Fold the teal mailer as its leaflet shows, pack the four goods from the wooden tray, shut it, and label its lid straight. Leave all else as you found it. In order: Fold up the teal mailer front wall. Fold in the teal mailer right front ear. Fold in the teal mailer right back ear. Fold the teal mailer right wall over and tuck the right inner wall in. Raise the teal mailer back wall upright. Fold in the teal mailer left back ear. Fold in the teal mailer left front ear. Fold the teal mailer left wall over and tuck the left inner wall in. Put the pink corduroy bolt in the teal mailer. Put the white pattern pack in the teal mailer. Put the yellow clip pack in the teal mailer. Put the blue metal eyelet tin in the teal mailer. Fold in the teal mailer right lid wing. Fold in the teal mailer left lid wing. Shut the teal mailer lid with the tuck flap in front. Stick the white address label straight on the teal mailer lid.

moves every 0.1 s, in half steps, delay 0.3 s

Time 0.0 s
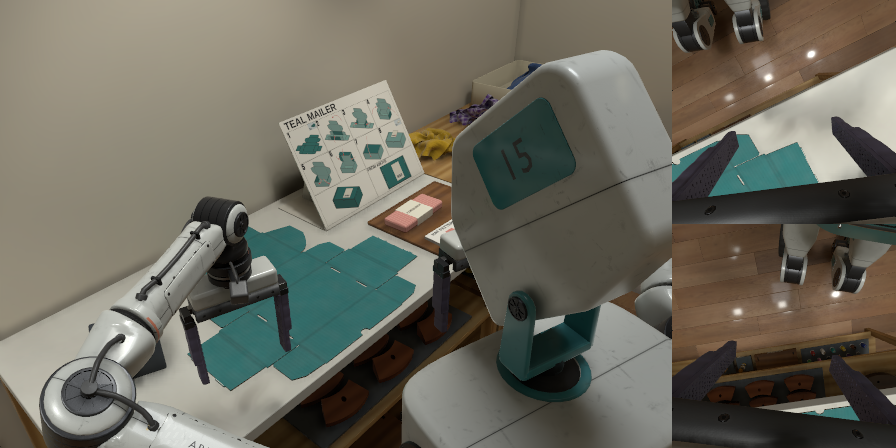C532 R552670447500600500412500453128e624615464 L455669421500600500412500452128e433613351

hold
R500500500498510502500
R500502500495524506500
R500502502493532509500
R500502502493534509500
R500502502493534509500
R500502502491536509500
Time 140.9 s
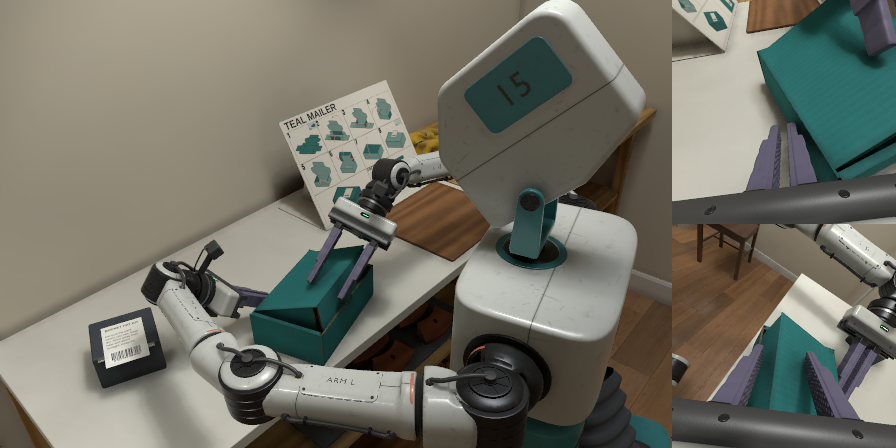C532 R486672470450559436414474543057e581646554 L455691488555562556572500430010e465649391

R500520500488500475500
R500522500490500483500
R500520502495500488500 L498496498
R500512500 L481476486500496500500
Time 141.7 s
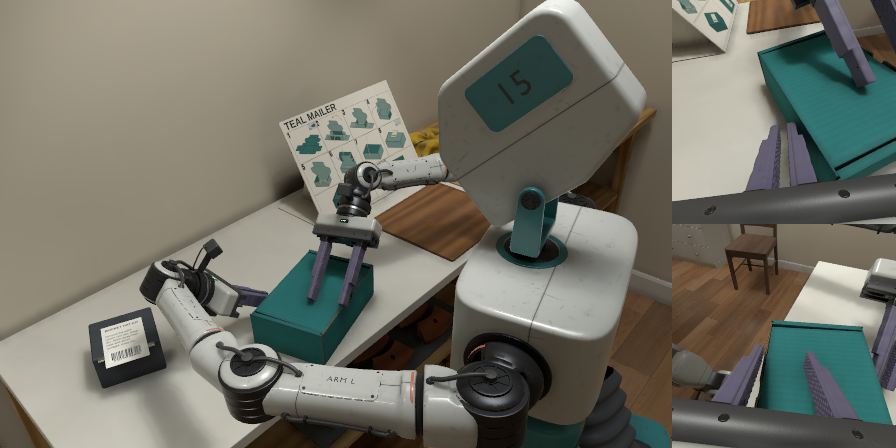C532 R486679469470560426411510544056e573650552 L454689487554562557572500431010e465648391

R512450573506500501500 L488448429498486500540
R516476591506500501500e539486513 L501462422494486503540
R518492595506500501500e541494512 L509472415493488507531
R518498597506500501500e539500511 L496476430497494512500
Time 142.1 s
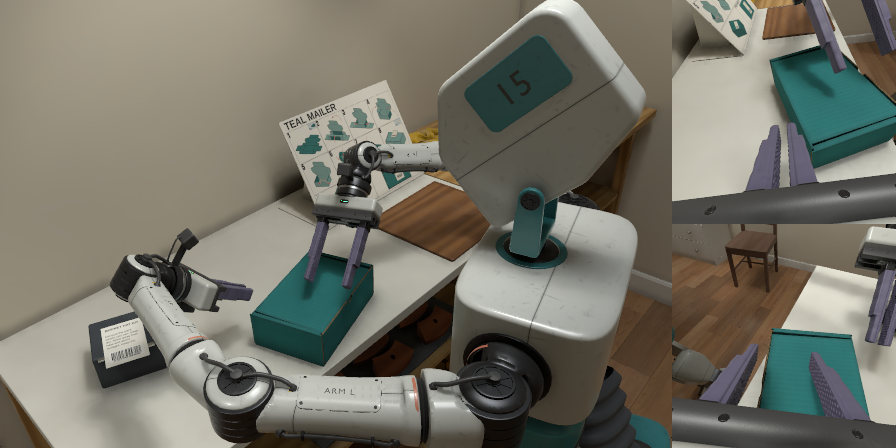C532 R487668474470563428411509544070e574645552 L446675474548562562579501439010e463642377

R519500599506500501500e531496507 L474478452502500522500
R519500599506500501500 L461484465502504528500
R519498599506500501500 L457492470501506532500
R516498597506498501500 L453498472503504534500
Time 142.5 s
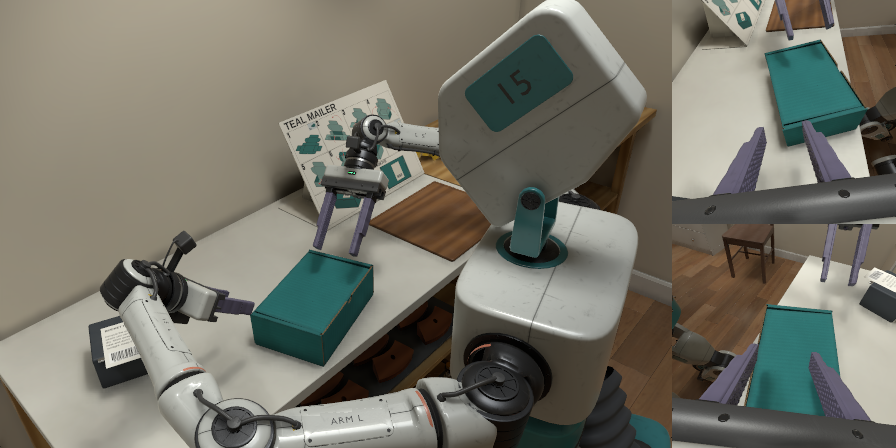C532 R491665495469566431411505545070e582643555 L446668457538566564584504446050e465638356

R516500597506500501500 L454504474503502534500
R518498597506500501500 L454506474503504534500
R518498591506500499500 L452506474503504534500
R511500553 L452506474503502534500
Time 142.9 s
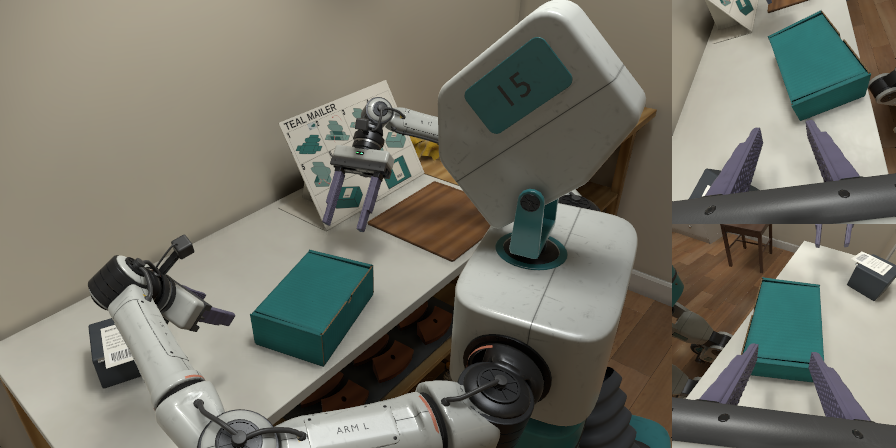C532 R496664517469568434410502545070e588643556 L436665450523572565579525444060e467637351

R501500516 L452506474503502534500
R498500500502500500500 L454504474503504534500
L454504476503504534500e512504473
L452504476503502534500e514500471
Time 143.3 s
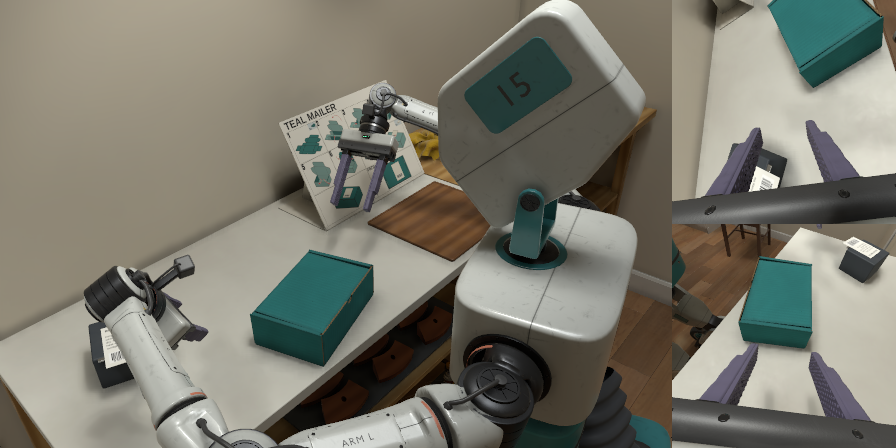C532 R499664535469570436411501545070e588642556 L426667445505574566569546443060e469637345

L452504474503502534500e514504473
L454504474503504532500e514510475
L454502474503502534500e514514475
Re502494500 L454500474503502534500
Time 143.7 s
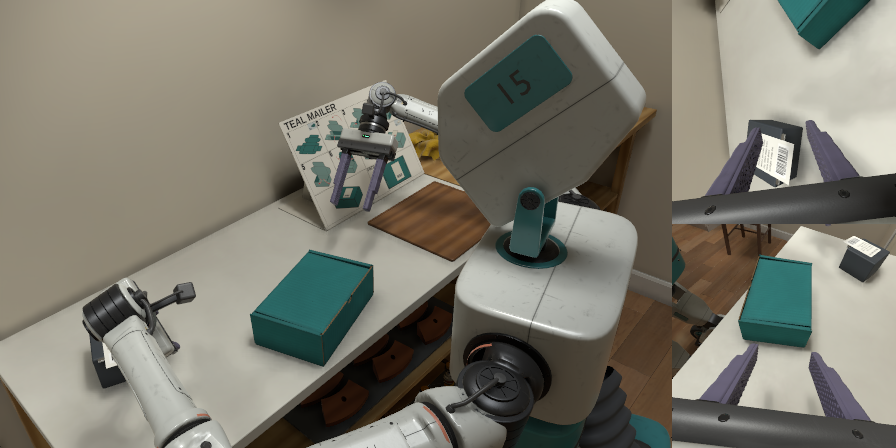C532 R499664535469570436410500545070e588641556 L415667439488572568553563443060e472638339

L458500476503502530500
L473500486502502520500
hold
hold
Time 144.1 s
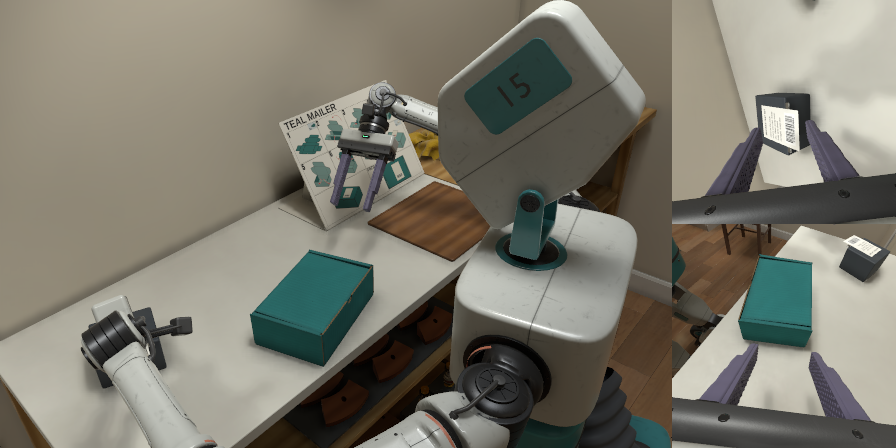C532 R499664535469571436411500545070e588641556 L405668433471565570533576444060e475641333

hold
L499524506512500505500
L497544512525502510500
L495552512527502512500
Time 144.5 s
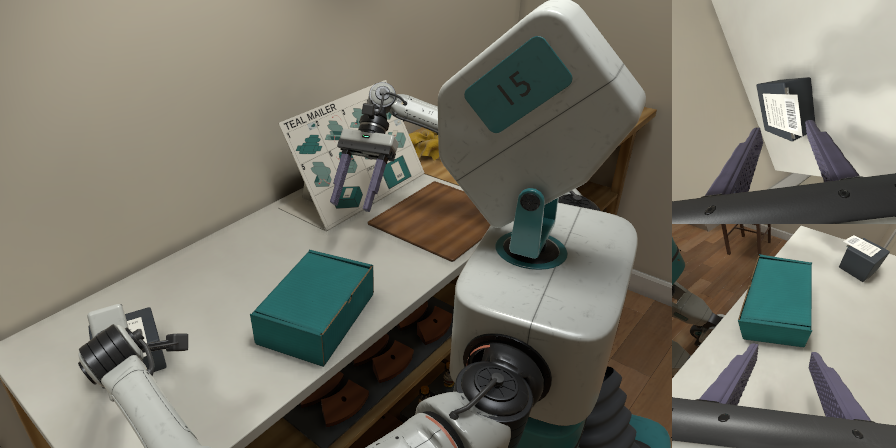C532 R499664535469571436411500545070e588641556 L401668431466562571526579444060e476642332

L493546517525502512500
L488532529515500507500
L481518538504500502485
L485508537
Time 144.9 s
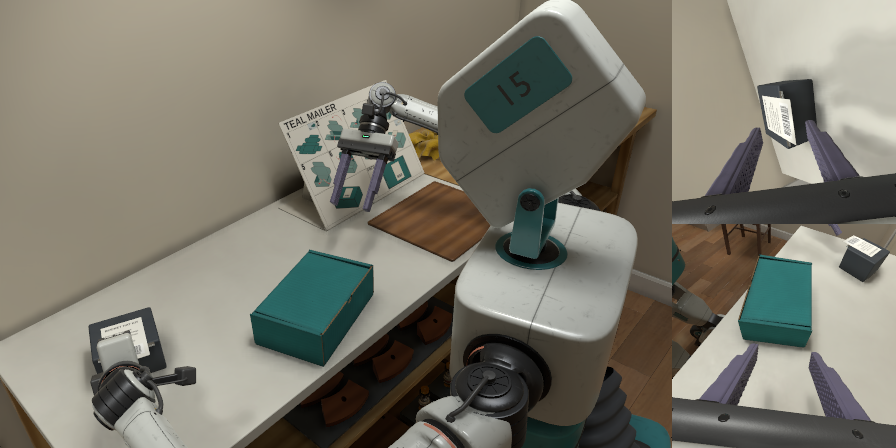C532 R499664535469571436411500545070e588641556 L400677434463547581519588457060e479647328

L488504527
L493500513
hold
hold
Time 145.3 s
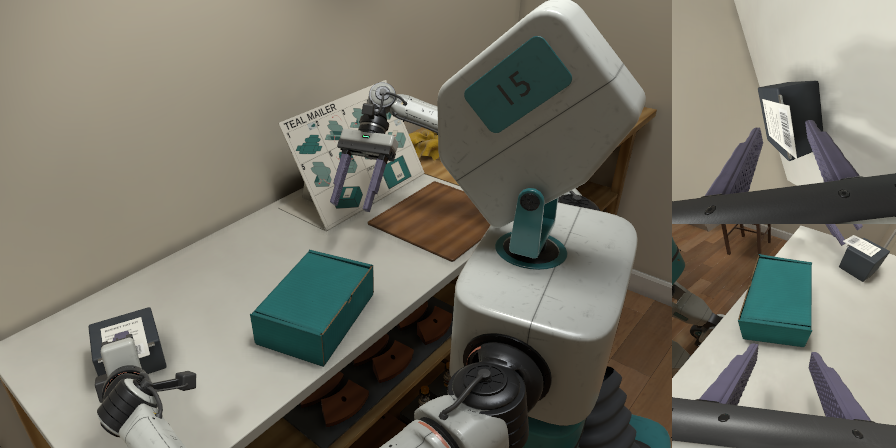C532 R499664535469571436411500545070e588641556 L397681442463542583517591461060e476651332

L500500500500500500460
L500500500500500500460
L500500500500500500476
hold
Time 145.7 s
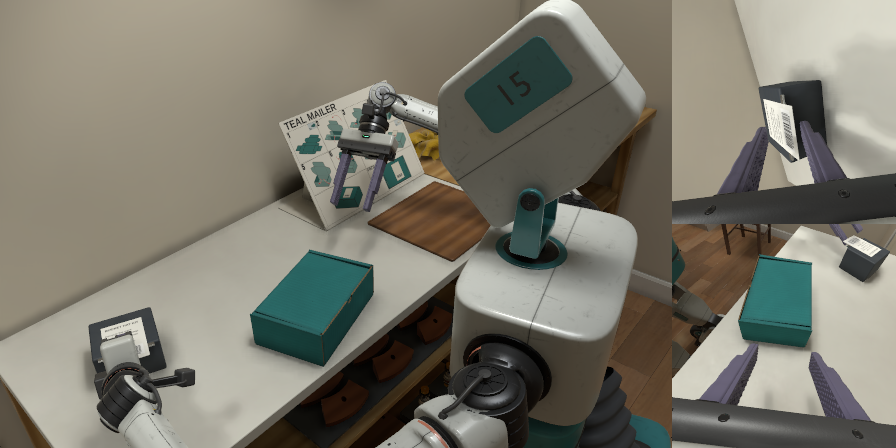C532 R499664535469571436411500545070e588641556 L397681442463542583517591461035e475651334

hold
hold
L502496498
L504460496
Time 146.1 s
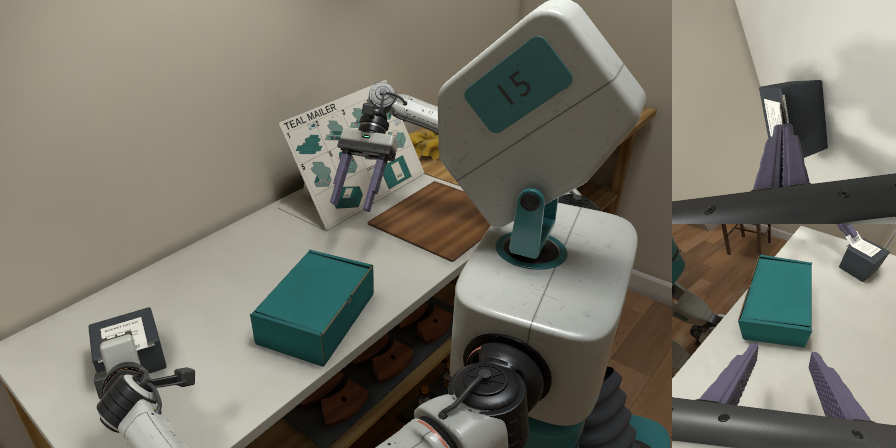C532 R499664535469571436411500545070e588641556 L396680443463542583517591462000e475651334

L507418491500498500500
L516400495498492498500
L526410504496486496500
L548430520496482496500
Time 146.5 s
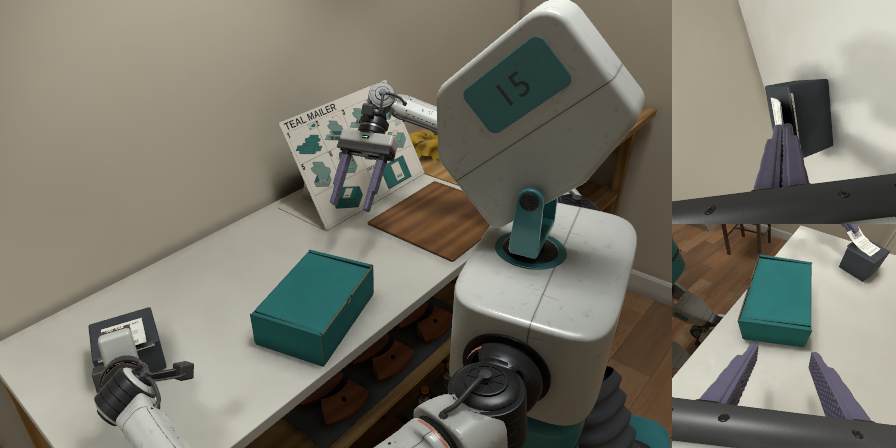C532 R499664535469571436411501545070e588641556 L397674442463542583518591462000e475650333

L567452532495480494500
L576476542495478494500
L578492547495478494500
L581500549495480494500
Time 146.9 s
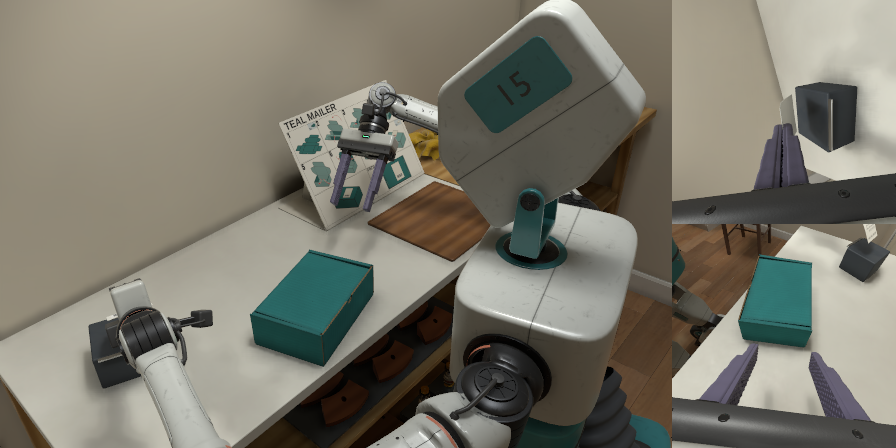C532 R499664535469571436410500545070e588641556 L405657444455546577524589461000e476642331

L580500547497478494500e478470546
L580500547497478494500
L582500547495480494500
L582502547495480494500
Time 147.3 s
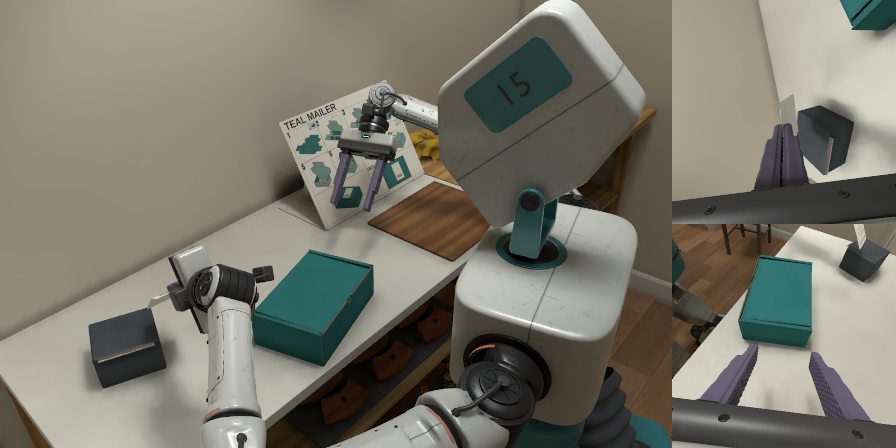C532 R499664535469571436411500545070e588641556 L423655455445550566533586462000e474636336

L582504547495478494500
L582502547495478494500
L582502547495480494500e500452618
L582502545495480494500
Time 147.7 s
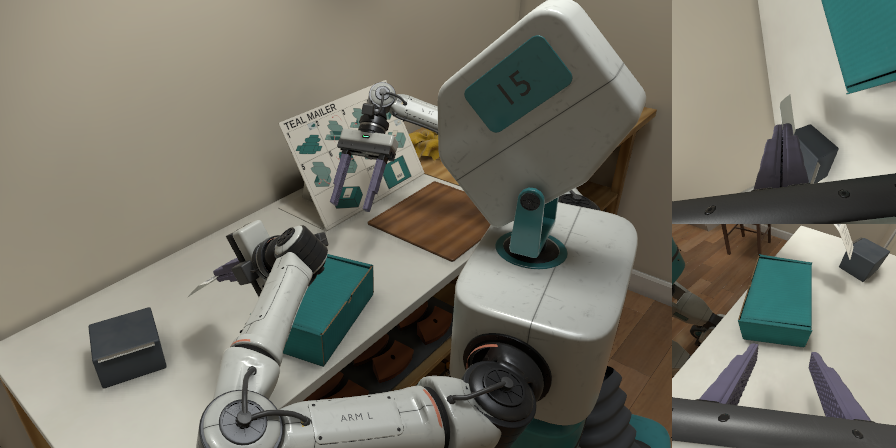C532 R499664535469571436411500545070e588641556 L442655465437554555542584466000e468629352

L584502545495480494500
L584504547495480494500
L585502549495482494500e550458616
L587500549e560448595
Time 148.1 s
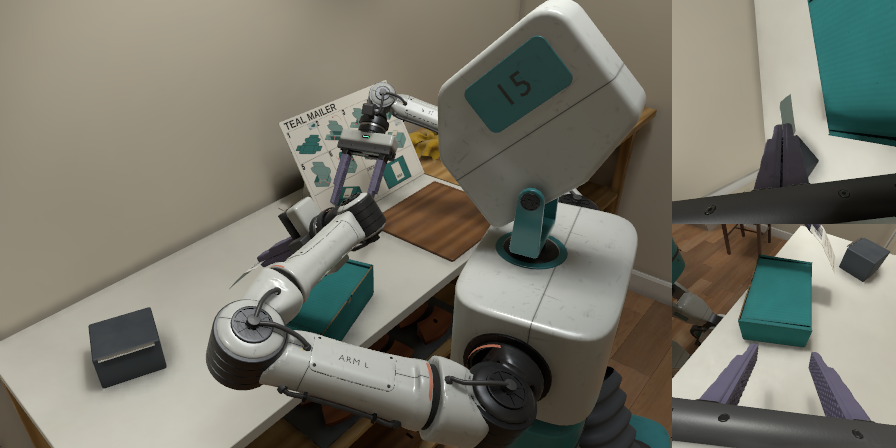C532 R499664535469571436411500545070e588641556 L460655475431559542551581471000e468619379

L580500547498498500500e564446571
L549502528e543464538
hold
hold
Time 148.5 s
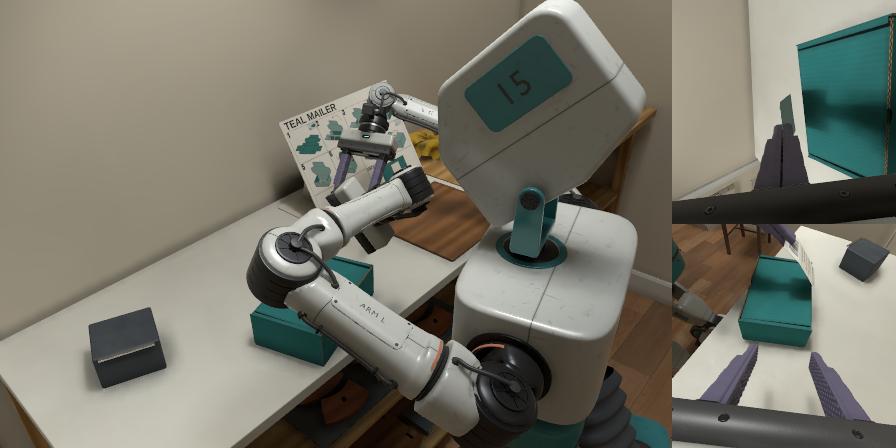C532 R499664535469571436411500545070e588641556 L479656486428561533556579474000e478610404

L498500500
R498502496500500500460 L500504502
R480506474500500500460 L500528500500502500500
R459512449500500500460 L500550500500504500500
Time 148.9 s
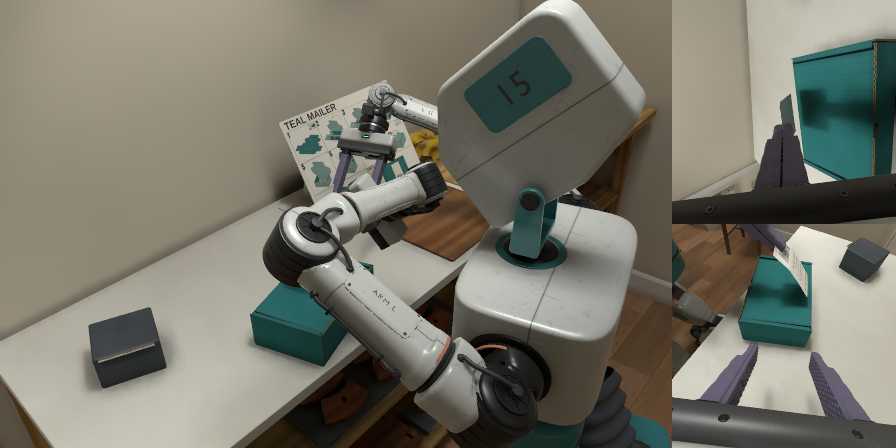C532 R499664535469571436410500545070e588641556 L483656488428562533556579474000e484605409

R450514438 L508544495
R452512436500500500460 L519526490
R454512438500500502476 L523524488
R452514438 L521532490
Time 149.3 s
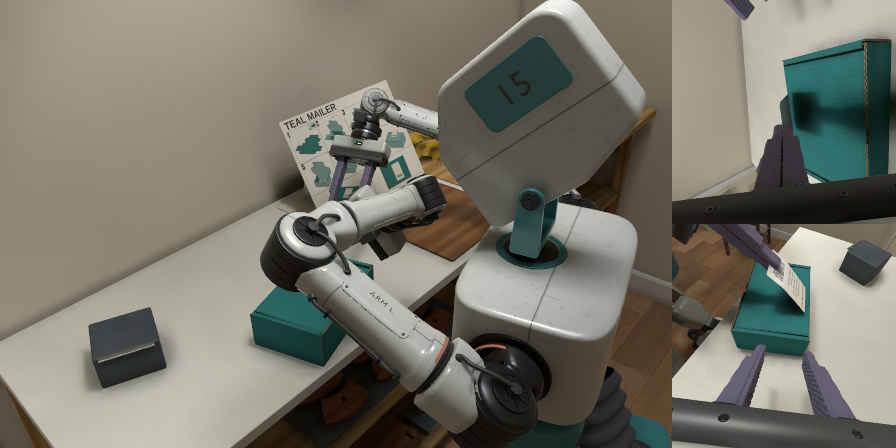C532 R493666528469571436410501545041e585641555 L483663488429562534555579473000e483608409

R454516438500500500500 L519536492
R458518435 L515536493
R462522435 L511534493
R466526435 L506532495
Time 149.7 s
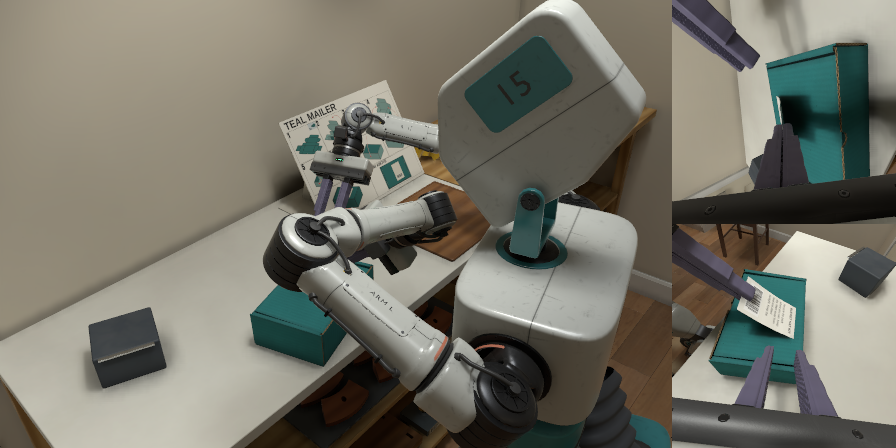C532 R483669513469571436410500544018e577643553 L488669486429561535555579473000e483610412

R468526433e471506486 L502524500
R469526438e473504486 L502518500
R481528464e483508491
R495530488e496512498 L500502500500502500513
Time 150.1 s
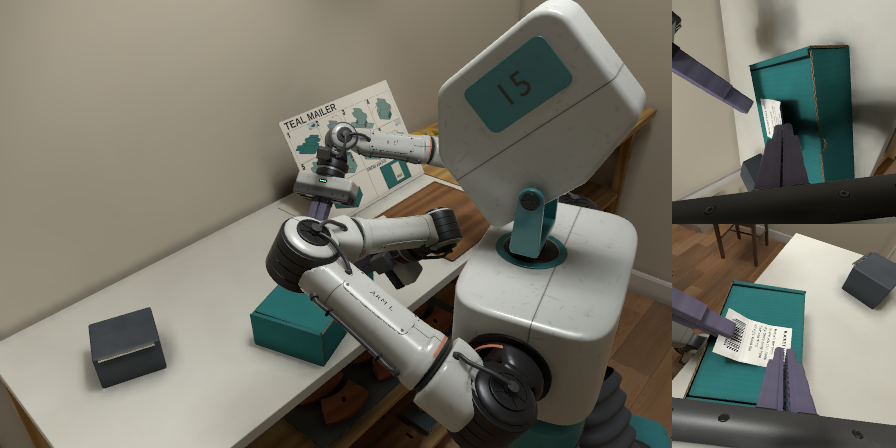C532 R474674499469571436410501544003e568644550 L490676485429561534555579473000e483613415

R500518500
hold
hold
hold
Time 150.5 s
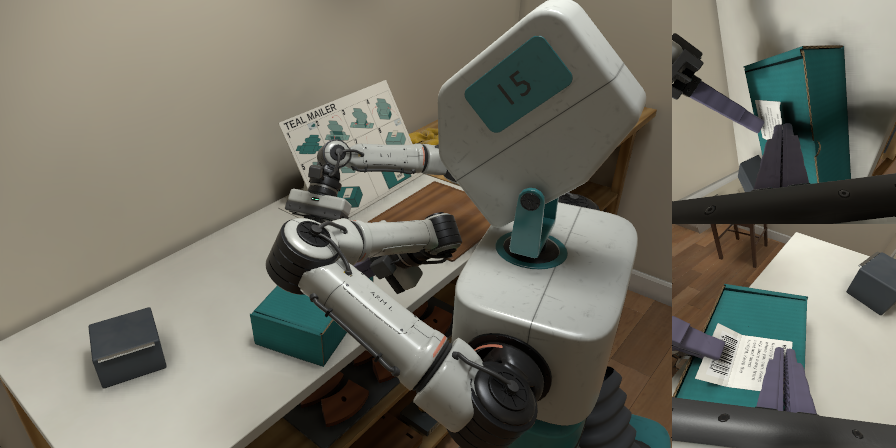C532 R471679492469570436410500544003e564646548 L490678485429561535555579472000e483614416

R500510502
L504500500500500498500
L515496493497500490500
L527492486492498483500
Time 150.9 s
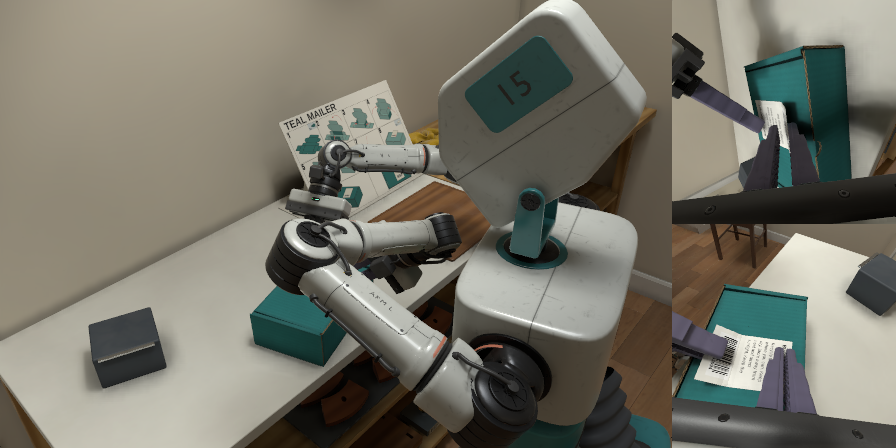C532 R471679492468570436410500544003e565646548 L490678485429561535555579472013e483614415

L531490483490498481500
L527488488488500479500
L504486498488500477500
L477484510488500475500
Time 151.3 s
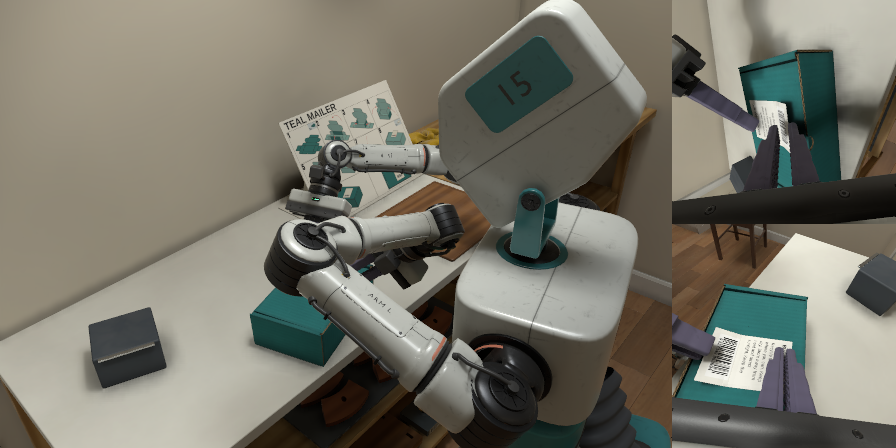C532 R471679492468570436410500544003e565646548 L495677482435569532562573470013e482613414

L454490522488500475500
L438500529490500477500
L435516532492500483500
L442532529495500490500
